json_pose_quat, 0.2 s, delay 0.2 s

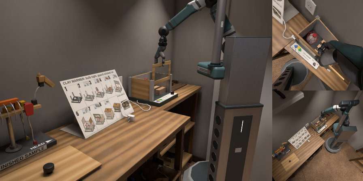R 186 426 263, -39 -40 -83, 55 61 -56, 0, tips 19 56 117, 23 68 100, 5 71 106. Base. Camera -1205 867 471, 95 -16 -27, -17 -99 0
{"arm": {"position": [0.186, 0.426, 0.263], "rotation": [0.116, -0.345, -0.891, 0.272], "gripper": 0.000, "thumb": [0.019, 0.056, 0.117], "index": [0.023, 0.068, 0.100], "middle": [0.005, 0.071, 0.106]}, "base": [0.000, 0.000, 0.000]}

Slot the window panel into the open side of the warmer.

{"arm": {"position": [0.186, 0.427, 0.200], "rotation": [0.116, -0.342, -0.893, 0.269], "thumb": [0.022, 0.076, 0.102], "index": [0.023, 0.066, 0.100], "middle": [0.005, 0.068, 0.107]}}
